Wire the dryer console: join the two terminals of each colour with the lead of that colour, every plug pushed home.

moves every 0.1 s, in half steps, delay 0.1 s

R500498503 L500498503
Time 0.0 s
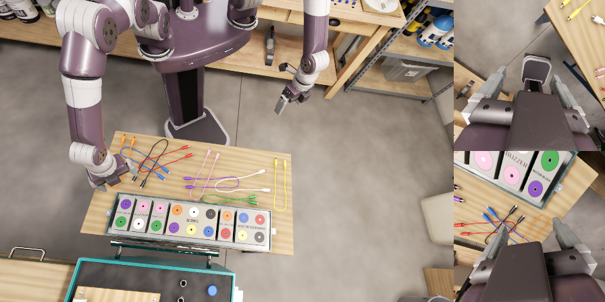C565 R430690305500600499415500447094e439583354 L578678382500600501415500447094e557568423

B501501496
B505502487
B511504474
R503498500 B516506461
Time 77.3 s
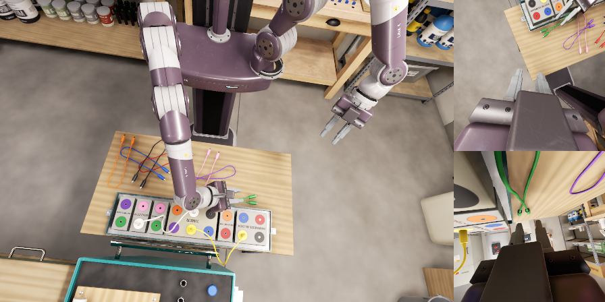C565 R534704298577562517479499598026e476625340 L594648333473589464421501561030e573548389

hold
hold
hold
hold
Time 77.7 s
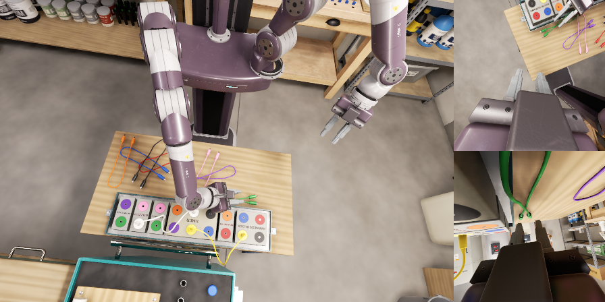C565 R534706298577562516479500598026e476626340 L594648333473589464421501561030e573548389

R497498500
hold
hold
R501500504499498499488
R519508509
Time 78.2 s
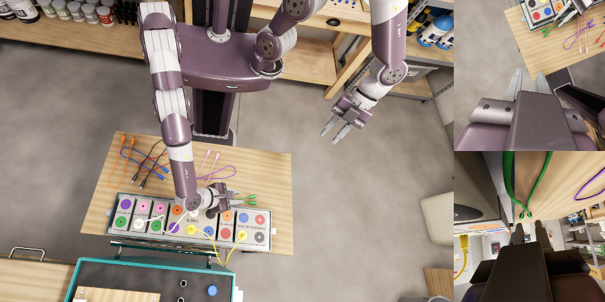C565 R534706297577562516480500598026e476626340 L594648333473589464421501561030e573548389

R538516514500496500500
R539522513500496500500
R531522510500496500500
R517524509
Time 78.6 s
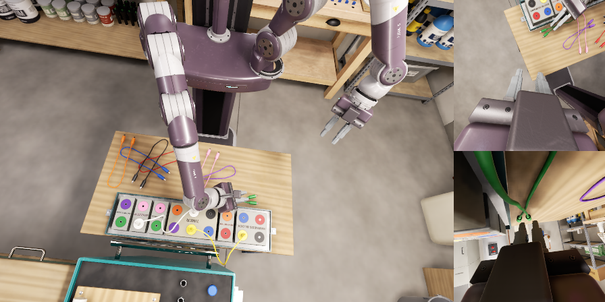C565 R541709299577562518477500597014e480631341 L594648333473589464421501561030e573548389

R508522506
R503512503499500499500
R499502501499500499524
hold
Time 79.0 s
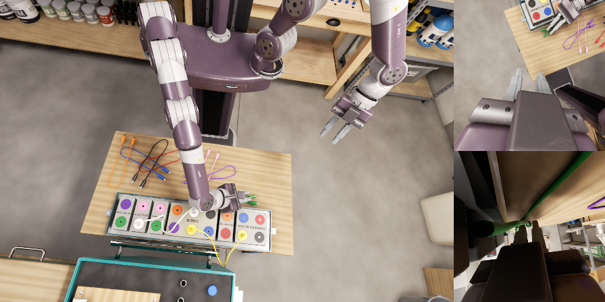C565 R543713300576562519476500597014e481637342 L594648333473589464421501561030e573548389

R500500503
hold
hold
R501502499
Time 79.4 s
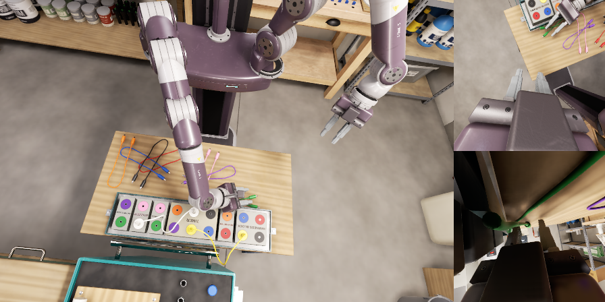C565 R543713300577561519476501597038e481637342 L594648333473589463421501561030e573549388

R506502500
R513502502
R518504502
R520504504
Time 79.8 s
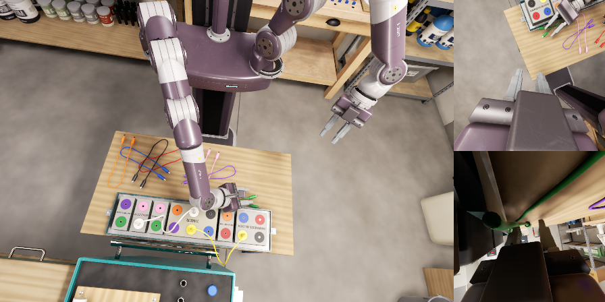C565 R545713300577561518476501597038e482638342 L594648333473589463421501561030e573549388

R518506505
R513506505
R505504506501500501462
hold
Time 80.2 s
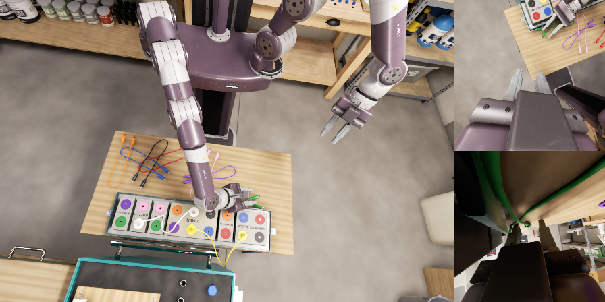C565 R548713300577561518476501597038e483639342 L594648333473589464421501561030e573549388

hold
hold
hold
hold
hold
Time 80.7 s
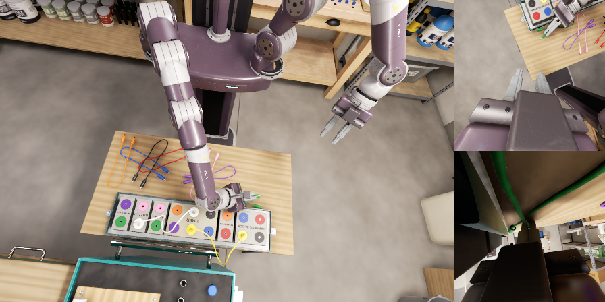C565 R549714300577562519476501597004e484639343 L594648333473589464421501561030e573548389

R497492503500500500510
R497482503499498501530
R492474500
R486474500499500499500
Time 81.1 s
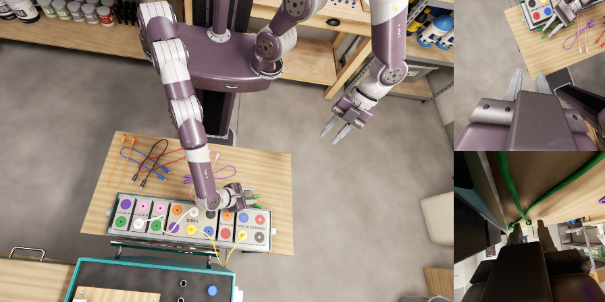C565 R548712300576562519475501597034e484637342 L594648333473589464421501561030e573548389

R473474495
R466476493
R476484498
hold
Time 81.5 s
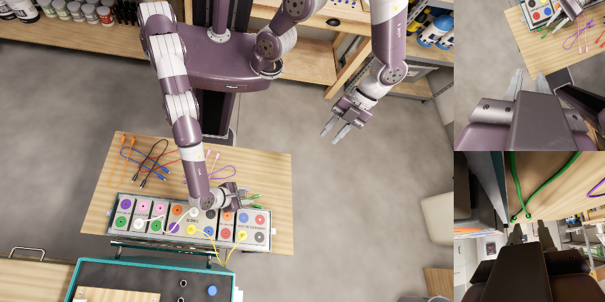C565 R543707299577562518476502597034e481631341 L594648333473589464421501561030e573548389

R497498503
hold
R503500503500500500492
R521508508
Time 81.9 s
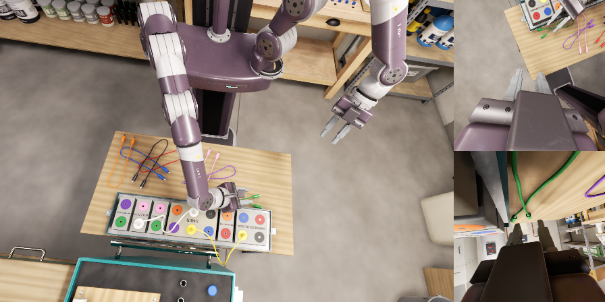C565 R543707299577562518475501597030e481630341 L594648333473589464421501561030e573548389

R539516513501500501500
R541518511
R532520508
R520522506501500499500
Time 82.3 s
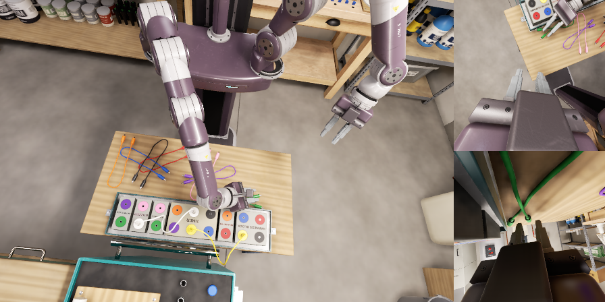C565 R550711301576562519475500597026e485635342 L594648333473589464421501561030e573548389

R507520504
R500512503
R500502503500502500474
hold
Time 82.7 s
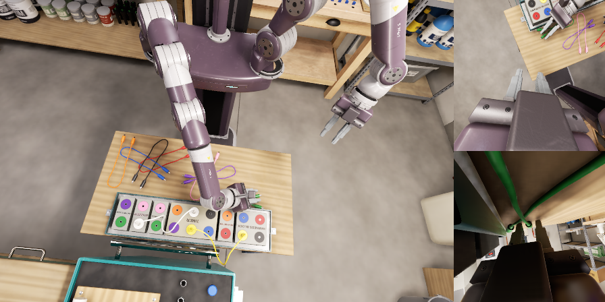C565 R552714301576561520475500597026e486642344 L594648333473589463421501561030e573548389

hold
hold
R498502504
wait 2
R498476504 L499498501500500500514
